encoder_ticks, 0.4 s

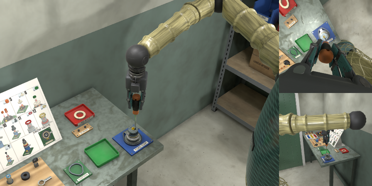R joints 97 61 74 121 87 82 145, 618 -276 246, -1 -3 -100, -100 -9 1, 31. Torso joints 809. Camera 411 780 1201, 14 -75 -64, -98 -22 4
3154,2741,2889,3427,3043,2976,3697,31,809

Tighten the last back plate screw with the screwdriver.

3148,2744,2904,3430,3043,2984,3591,22,810
